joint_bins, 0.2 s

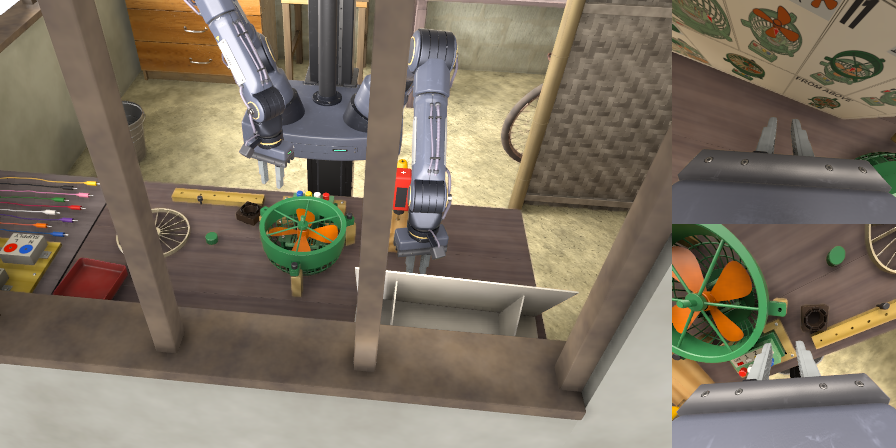R joints -16 33 6 120 -35 39 70, 368 -96 151, 1 1 -100, -34 -94 -1, 33. L joints 0 55 -16 72 -9 51 12, 583 278 92, 0 0 -100, 26 -97 0, 20. Torso joints 580. Base. Camera 1511 174 1085, -73 -7 -68, -10 99 1

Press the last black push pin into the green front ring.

150 114 124 144 120 120 96 77 128 128 128 128 128 128 128 47 128 128 128 128
